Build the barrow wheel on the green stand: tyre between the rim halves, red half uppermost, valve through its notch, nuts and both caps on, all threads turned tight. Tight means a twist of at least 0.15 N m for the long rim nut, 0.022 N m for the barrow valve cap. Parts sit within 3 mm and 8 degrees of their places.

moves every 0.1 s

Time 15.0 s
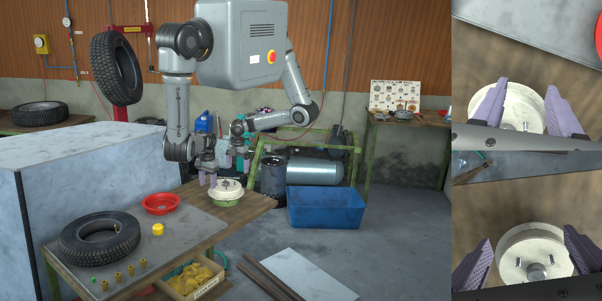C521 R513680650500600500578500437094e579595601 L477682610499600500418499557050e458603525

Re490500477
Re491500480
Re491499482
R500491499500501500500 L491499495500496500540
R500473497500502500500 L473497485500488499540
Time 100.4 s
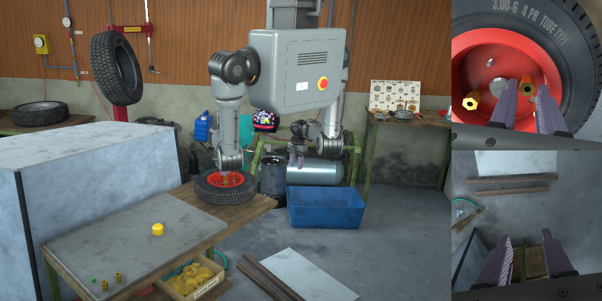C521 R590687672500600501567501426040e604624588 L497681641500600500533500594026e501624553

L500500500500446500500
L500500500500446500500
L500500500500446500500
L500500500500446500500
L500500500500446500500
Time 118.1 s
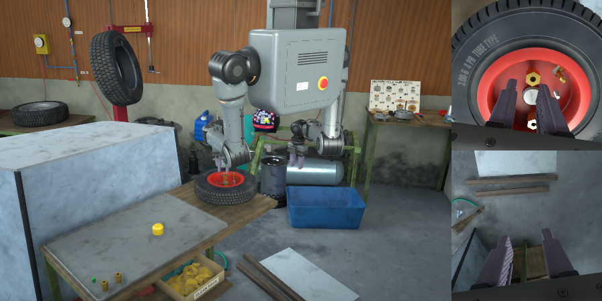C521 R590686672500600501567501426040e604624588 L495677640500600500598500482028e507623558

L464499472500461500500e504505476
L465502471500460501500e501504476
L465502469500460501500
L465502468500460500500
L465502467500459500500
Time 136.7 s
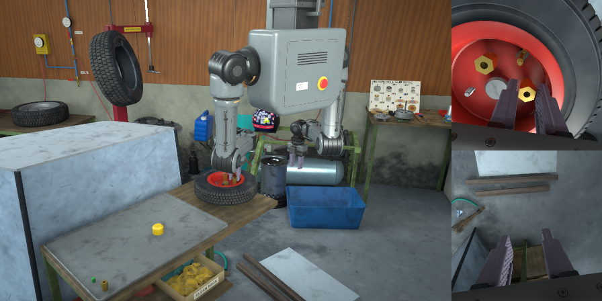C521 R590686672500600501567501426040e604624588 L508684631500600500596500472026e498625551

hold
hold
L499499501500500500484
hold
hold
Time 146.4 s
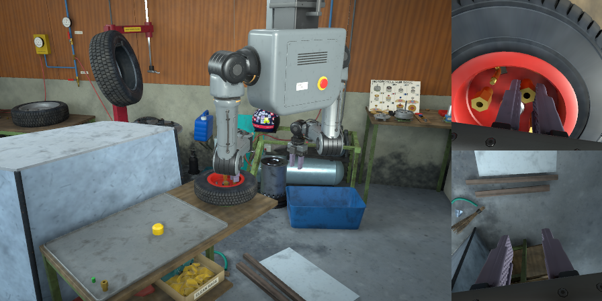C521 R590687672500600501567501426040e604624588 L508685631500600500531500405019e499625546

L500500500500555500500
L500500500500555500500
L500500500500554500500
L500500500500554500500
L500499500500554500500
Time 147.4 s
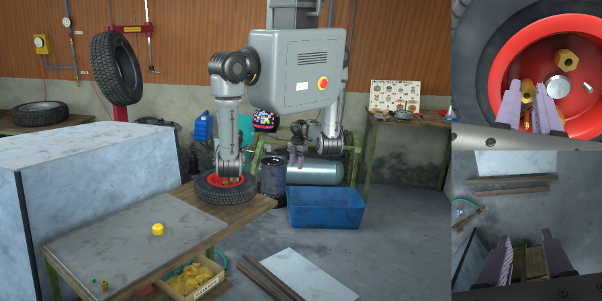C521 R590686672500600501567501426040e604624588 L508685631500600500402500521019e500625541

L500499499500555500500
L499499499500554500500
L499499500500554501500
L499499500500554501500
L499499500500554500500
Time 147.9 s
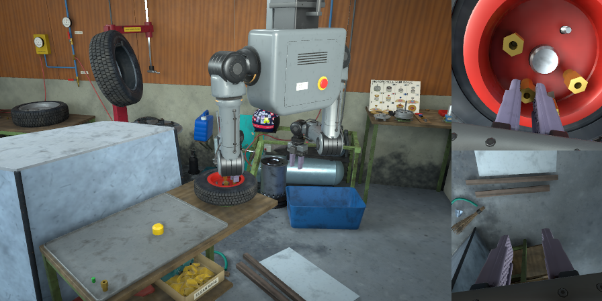C521 R590686672500600501567501426040e604624588 L508685631500600500470500595019e501625544

L499499500500554500500
L499499500500554501500
L499499500500555501500e500499515
L499499500500555500500
L499499500500554500500e499499508
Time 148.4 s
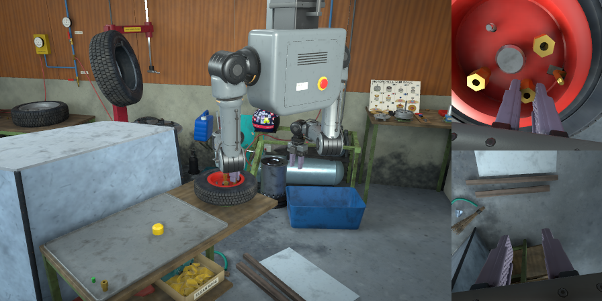C521 R590686672500600501567501426040e604624588 L508685631500600499568500574019e502625551

L499499500501554500500e498499502
L499499500501554500500e500500500
L499499500500554500500e501501498
L499499500500555500500e500500499
L499499500500542500500
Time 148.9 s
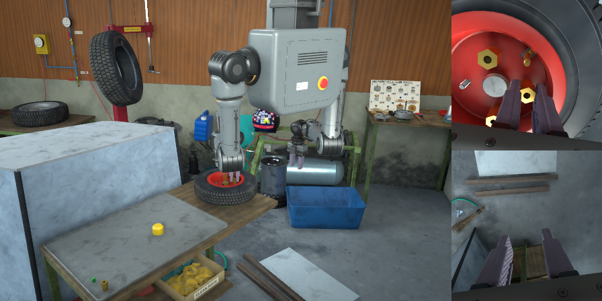C521 R590686672500600501567501426040e604624588 L508685631500600500598500482020e502624551

L499499500500520500500
hold
hold
L500499500500501500510
L500499500500501500509
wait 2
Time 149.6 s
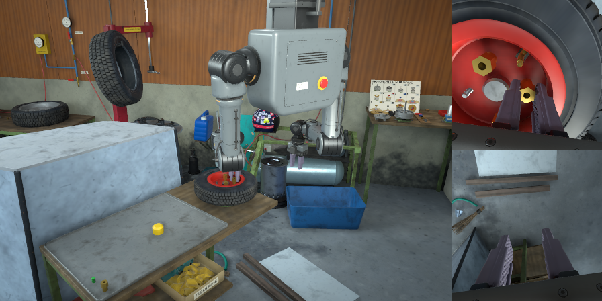C521 R590687672500600501567501426040e604624588 L508685631500600500596500473021e502624552

hold
hold
L500498500
L500487500e519500496
L497476499500498500500e531499492
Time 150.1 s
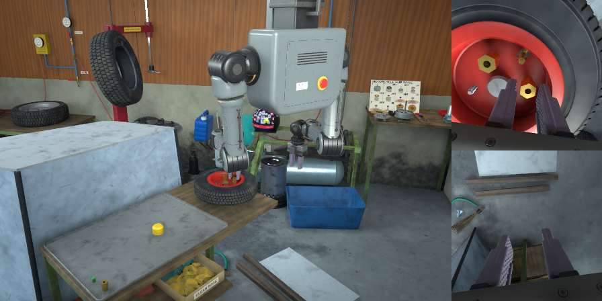C521 R590687672500600501567501426040e604624588 L508681631500600500596500473029e506624551

L486480490500485500500e525499487
L471489482500471501512e513501482
L461496477500464501500
L460500475500461500500
L461502474500460500500
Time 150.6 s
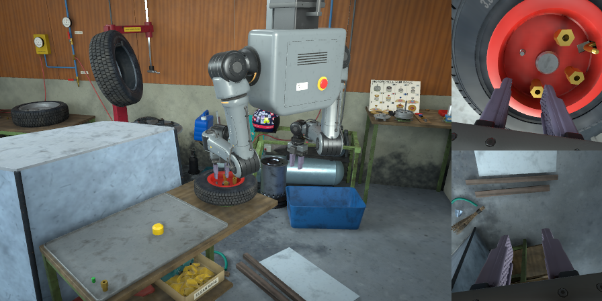C521 R590687672500600501567501426040e604624588 L490677620500600500595500532041e514624542

L461502473500461500500
L460502472500461501500
L461502471500461501500
L461502469500460500500
L462502467500461500500
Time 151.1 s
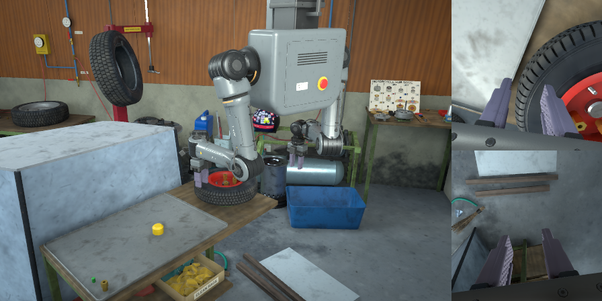C521 R590687672500600501567501426040e604624588 L468678604501600500546499589041e516624533

L462503466500461500500
L463504465499461500500
L464505463499462501500
L464505462500462501500
L465506460500463501500
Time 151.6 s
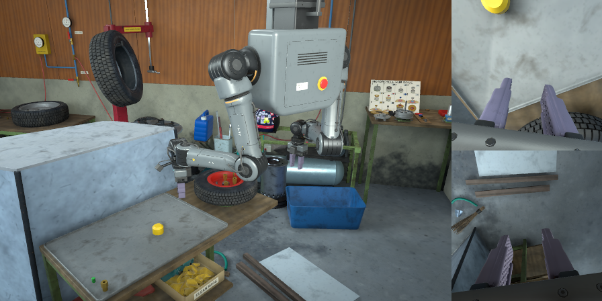C521 R590687672500600501567501426040e604624588 L448680584500600501473500596041e519623532

L468507461500464500500
L469507459499464500500
L470506458499465500500
L471506457500466501500
L472506456500467501500
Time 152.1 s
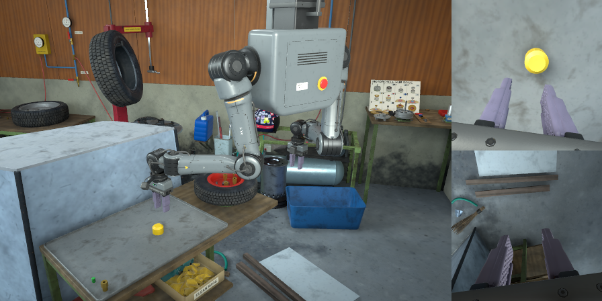C521 R590687672500600501567501426040e604624588 L432684563500600501422500563041e518624537

L474506455499468500500
L474506455499468500500
L476507454500469500500
L479507453500471500500
L480506452499472500500
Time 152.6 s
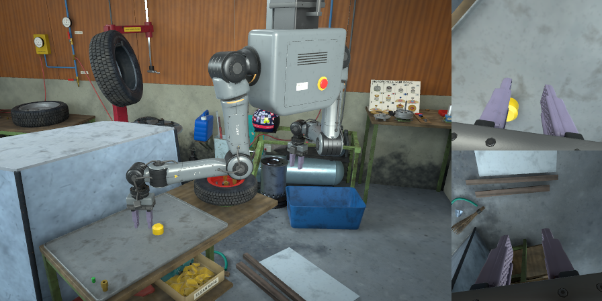C521 R590687672500600501567501426040e604624588 L418688535500600501400500502041e509625541

L481506451499473500500
L482506451499474501500
L484506451499475501500
L486506451500476500500
L487507450500477500500
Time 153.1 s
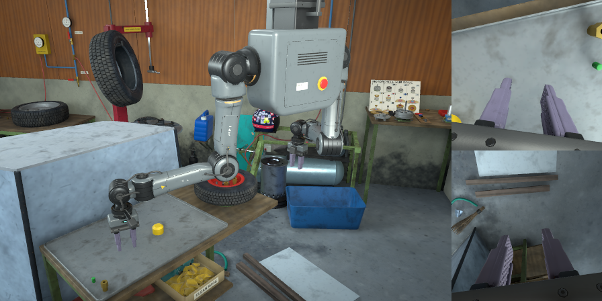C521 R590687672500600501567501426040e604624588 L408691507500600501411500454041e495625538

L488506449499479500500
L491506448499482500500
L492506449499484500500
L493506452500487500500
L494504461500491500500
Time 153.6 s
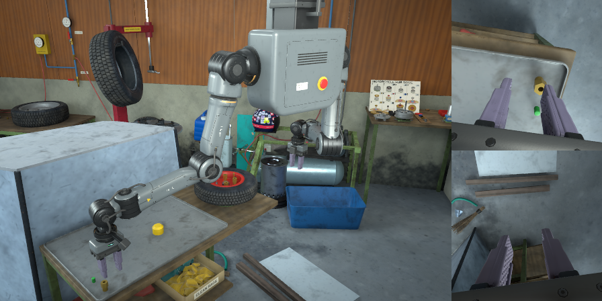C521 R590687672500600501567501426040e604624588 L403695480500600501430501429041e480623528

L496503473499494500500
L499502487499497500500
hold
hold
hold
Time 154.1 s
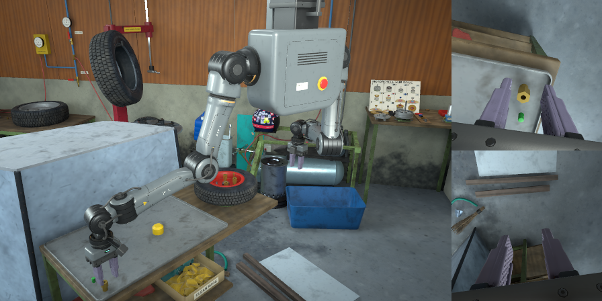C521 R590687672500600501567501426040e604624588 L403696475500600500432500426041e476621524

L493505506
L486511513500501500500
L486514513
L490516509500501500500
L496516504
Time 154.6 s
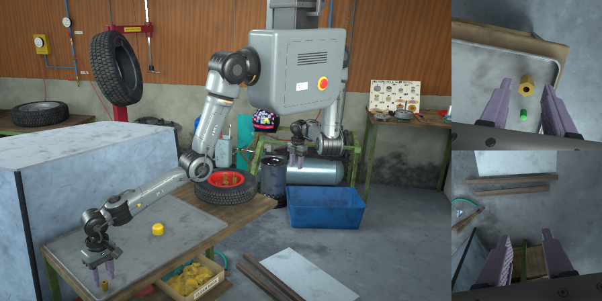C521 R590687672500600501567501426040e604624588 L397702480500600500431500427041e472619524

L499514502
L500508500e495498502
hold
hold
L500500500500500500460
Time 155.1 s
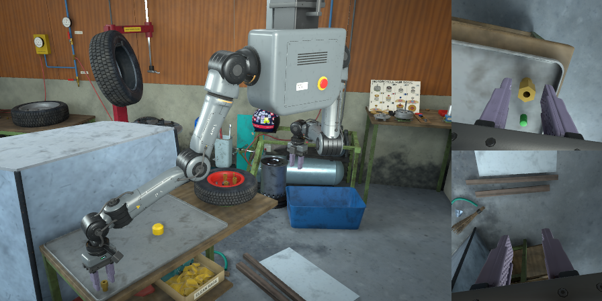C521 R590687672500600501567501426040e604624588 L397705480500600500431500427041e470619524

hold
hold
hold
hold
hold
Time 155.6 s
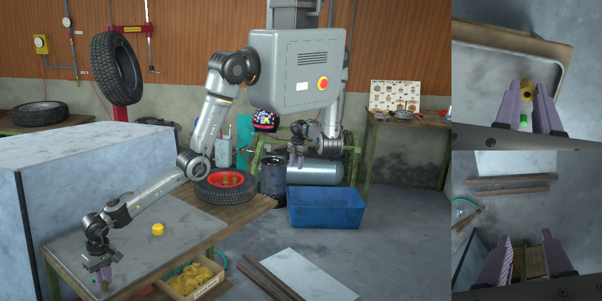C521 R590687672500600501567501426040e604624588 L397705480500600500431500427020e470619524

hold
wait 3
L500486500
L501473503500499500500
L505473519500492500500
L511479537500484500500
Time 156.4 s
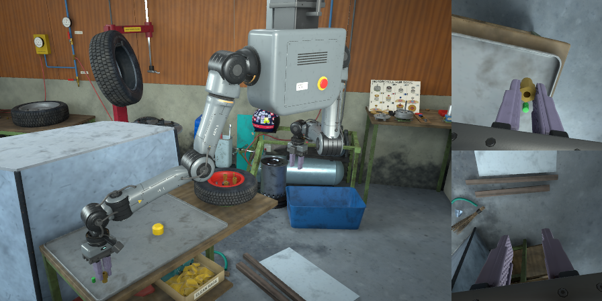C521 R590687671500600501567501426040e604624588 L398696483500600500435500424019e475621527

L514485549500479500500
L516490551501477500500
L516492551501477500500
L517492551500477499500
L519492551500477499500
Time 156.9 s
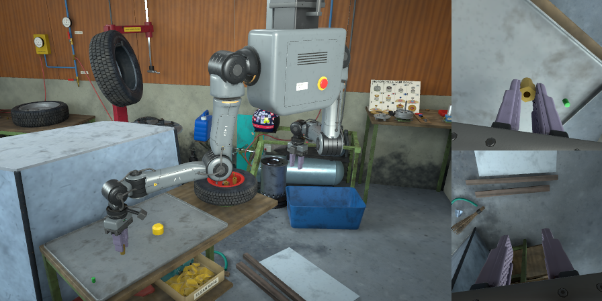C521 R590687672500600501567501426040e604624588 L407690510500600500472499404019e491625538

L519492550501477500500
L520492549501477500500
L521492549500478500500
L522491548500478500500
L523491548501477499500
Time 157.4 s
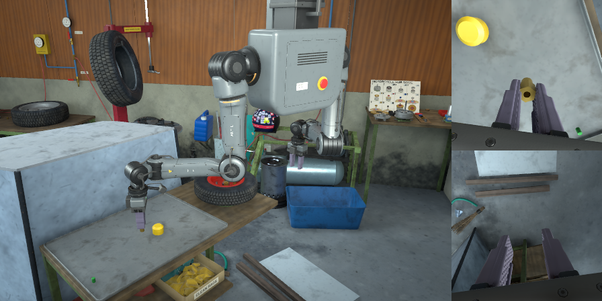C521 R590687672500600501567501426040e604624588 L419685538499600499516499401019e505625536

L523491548501477499500
L523492548501477500500
L525492547500477500500
L526491546500477499500e482497475
L526491545501477500500e480497479
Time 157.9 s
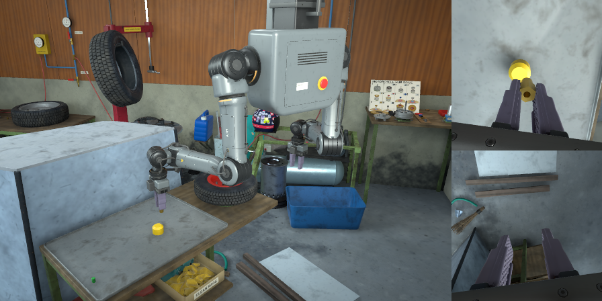C521 R590686672500600501567501426040e604624588 L433681564500600499557500418019e503624523

L527491545501477500500e480497486
L529491545500477499500e479497491
L529491544500478499500e477498497
L529490544501477500500e472499503
L530491543501477500500e473499509
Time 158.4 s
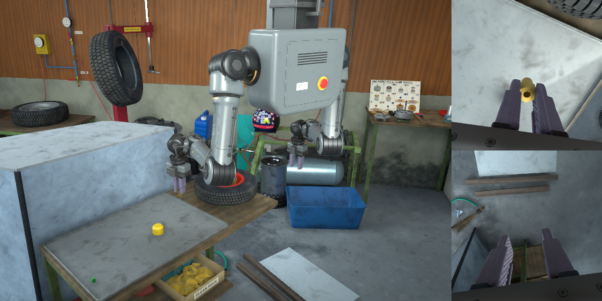C521 R590687672500600501567501426040e604624588 L450676589500600500587500450019e490622518

L531492543500477500500e477500515
L532492543500477500500e478501522
L532494542500477500500e480501528
L533497541501477500500e485501534
L534499541501477500500e495502535
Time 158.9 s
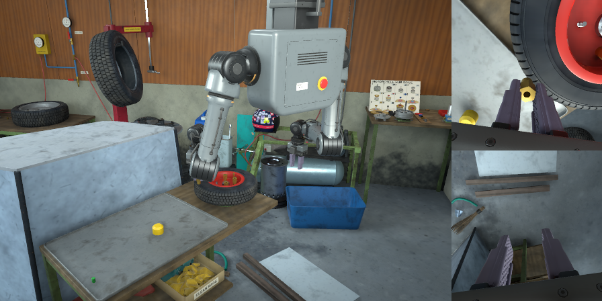C521 R590687672500600501567501426040e604624588 L469673611500600500600500492019e478622531

L535499541500477500500e504503535
L534500537500478500500e506502535
L530501532501481500500
L520505521501487500500
L510510510500494500500
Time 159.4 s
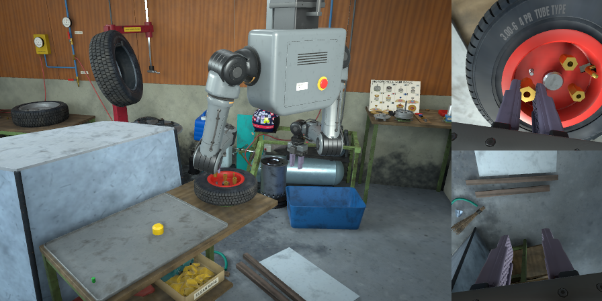C521 R590686672500600501567501426040e604624588 L486674629499600500596500528019e482623548

L503508502500498500500
hold
hold
hold
L500506500
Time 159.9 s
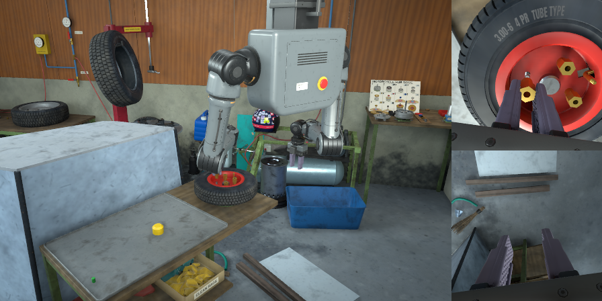C521 R590687672500600501567501426040e604624588 L487676630499600500596500530019e484624549

L501513500
L501514500
L500512500
L499511500
L500510500
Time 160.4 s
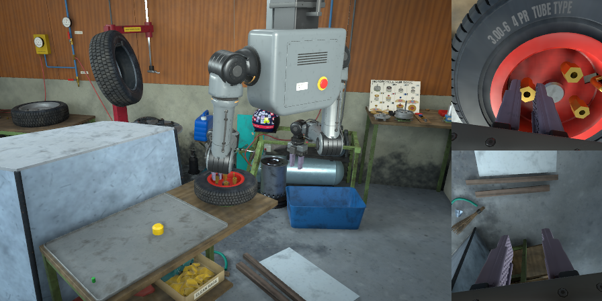C521 R590687672500600501567501426040e604624588 L487683630500600500596500530019e493625549

L500507500
L500503500500504500500
L500503500500523500500
L500503500500543500500
L500503500500552500500
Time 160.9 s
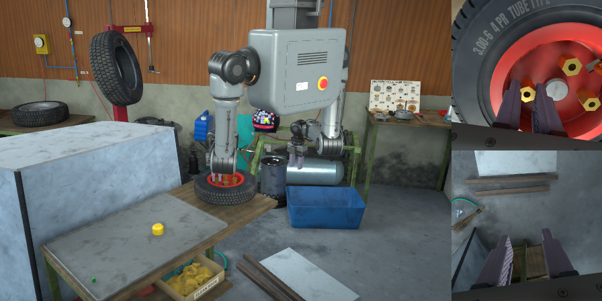C521 R590687671500600501567501426040e604624588 L487684630500600500600500496019e496625547

L500503500500555500500
L501503500500555500500
L501503500500555500500
L501502500500555500500
L501502499500555500500
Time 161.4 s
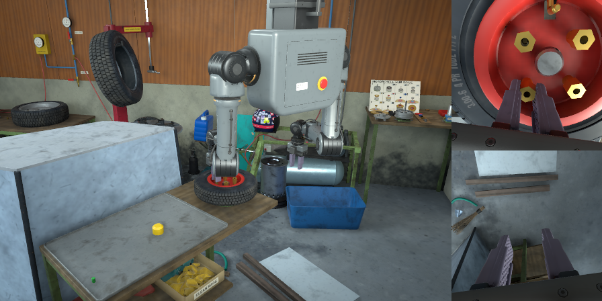C521 R590687672500600501567501426040e604624588 L486684630500600500548500412019e497626542

L501502499500555500500
L501502499500555500500
L501502499500555500500
L502502499500555501500
L501502498500555500500
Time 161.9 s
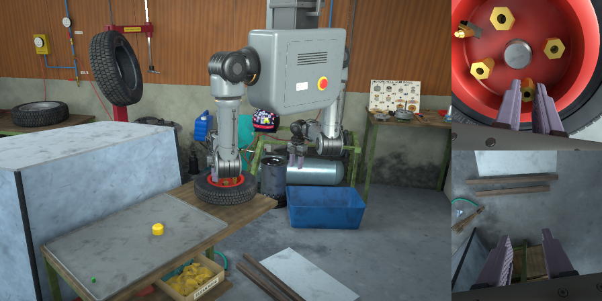C521 R590686672500600501567501426040e604624588 L486684630500600500449500414019e499626541

L501502498500555500500
L501502498500555500500
L501502498500555500500
L501502497500555500500
L500502497500555501500
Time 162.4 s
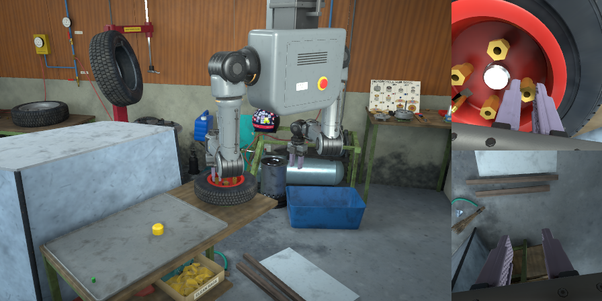C521 R590686672500600501567501426040e604624588 L487684631500600501400500500019e501626542

L500502497500555501500
L500502497499554501500
L500502497499555501500
L499502497499555501500
L499502498499555501500
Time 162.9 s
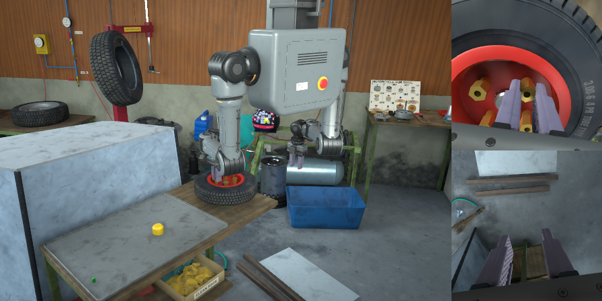C521 R590686672500600501567501426040e604624588 L487684630501600500449500586019e501625546

L499502498500555501500e495498514
L499502498500555501500
L499502498500554501500e495499504
L499502498500554501500e495500498
L499502499500555501500e495500498
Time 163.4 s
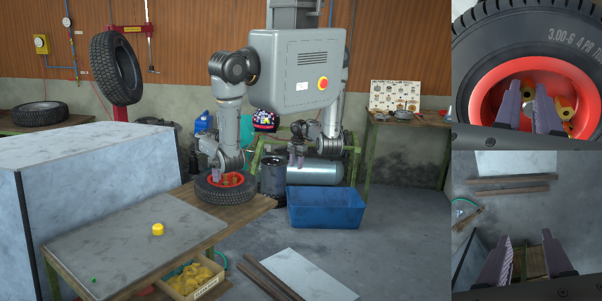C521 R590687672500600501567501426040e604624588 L487684630500600500548500588019e501625551

L499502499500555501500e496501498
L499502499500555501500e496501498
L499501499500555501500e496500497
L499501499501551500500e495500498
L500501500500532500500
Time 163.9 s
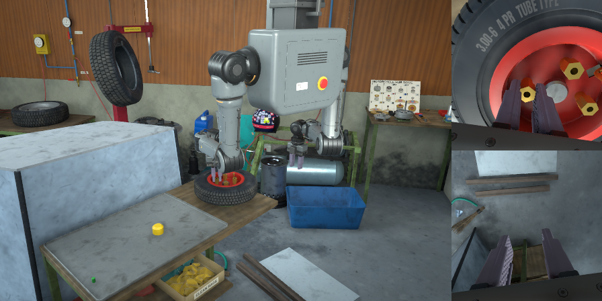C521 R590686672500600501567501426040e604624588 L487684630500600500600500505019e501625551

hold
L500501500500502500500
hold
L500501500500500500510
L500501500500500500507
hold
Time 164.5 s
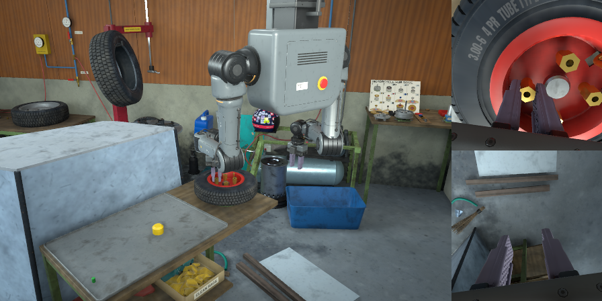C521 R590687672500600501567501426040e604624588 L487684630500600500600500495019e501624552

hold
hold
L499500500
L499499500
L500492500e511501498
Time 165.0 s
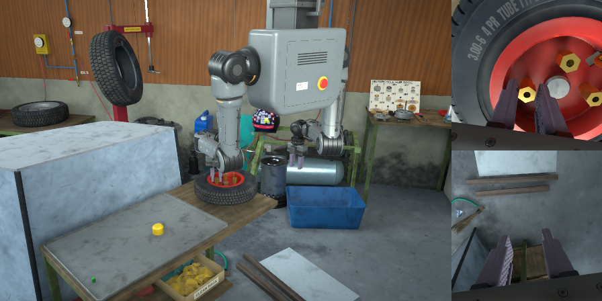C521 R590687672500600501567501426040e604624588 L487684630500600500600500495026e500625552

L500487501500496500500e517500497
L501491500500477500500e510501494
L499497500500456501500
L499499500500447501500
L500500499500446500500
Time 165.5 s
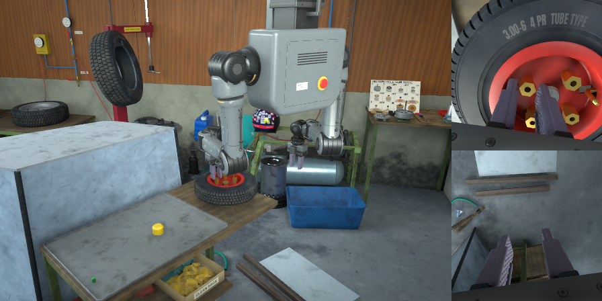C521 R590687672500600501567501426040e604624588 L487681630500600500581500558026e504625548

L501500500500446500500
L500500500500446500500
L500500500501446500500
L500500500500446500500
L500500500500446500500
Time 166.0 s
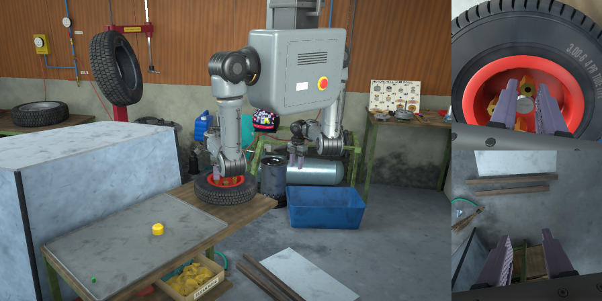C521 R590687672500600501567501426040e604624588 L487681630500600500490500600026e503625543

L500500501500446500500
L500500500500446500500
L500500500500446500500
L500500500500446500500
L500500500500446500500
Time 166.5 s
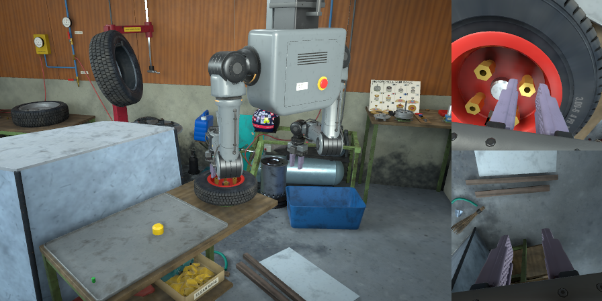C521 R590687672500600501567501426040e604624588 L487681630500600500409500542026e500626540

L500500500500446500500
L500500500500446500500
L500500500500445500500
L500500500499446500500
L500500500499446500500
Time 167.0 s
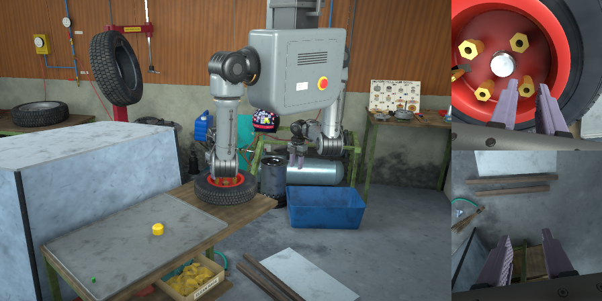C521 R590687672500600501567501426040e604624588 L487681630500600500418500442026e496625541

L500500500500445500500
L500500500500446500500
L500500500500446500500
L499500501500446500500
L500500500500446500500
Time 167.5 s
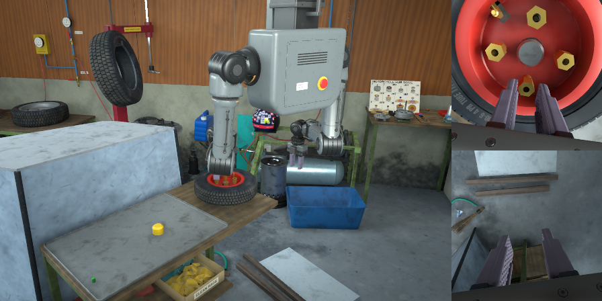C521 R590687672500600501567501426040e604624588 L487681630500600500509500400026e493625545

L500500500500446500500
L500501499500446500500
L500500500500446500500e495499508
L500500500500445500500e497499503
L499500500500445500500e499500501
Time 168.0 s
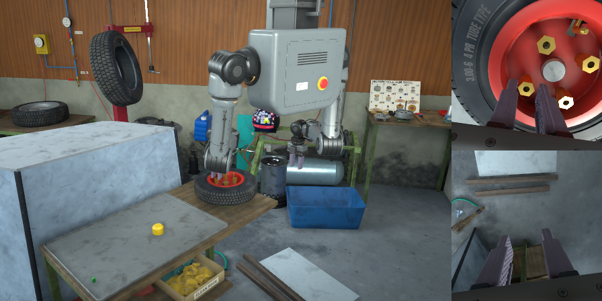C521 R590687672500600501567501426040e604624588 L487681630500600500591500458026e491624550

L500501500500449500500e502500500
L500507500500469500500
L500512500500490500500e518502498
L501509500
hold
